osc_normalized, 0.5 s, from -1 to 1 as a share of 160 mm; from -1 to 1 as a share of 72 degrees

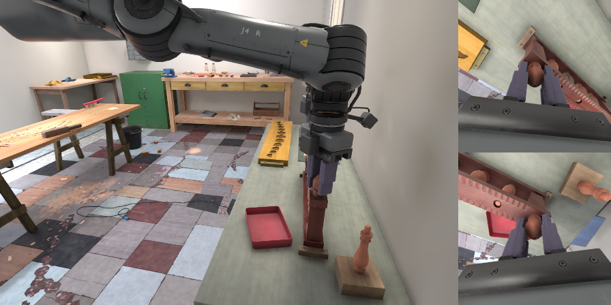R 629 -151 846, 0 0 -100, 59 -81 0, 25. L 630 159 846, 0 0 -100, 50 -87 0, 25. Base. Camera 570 -662 1123, -23 90 -38, 97 24 -3

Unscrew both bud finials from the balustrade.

[0.001, 0.002, 0.001, 0.001, -0.001, 0.007, 0.14, -0.001, -0.001, -0.002, 0.000, 0.000, 0.007, 0.16, 0.000, 0.000, 0.000]
